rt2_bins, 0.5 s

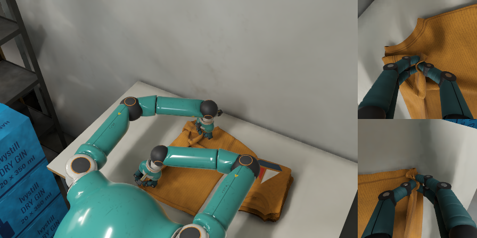R 299 168 32, -6 43 -90, -11 89 43, 0, tips 0 -10 145, 12 3 147, -12 1 146. L 653 121 36, 25 28 -93, -30 -89 -35, 0, tips 0 9 145, 12 -3 146, -12 -4 146. Camera -362 -589 1327, 55 46 -70, 60 -80 -5

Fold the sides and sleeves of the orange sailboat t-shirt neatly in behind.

0 128 128 128 128 128 128 255 128 128 128 128 128 128 128 128 128 128 128 128 128 128 128 194 128 163 142 128 92 139 128 94 139
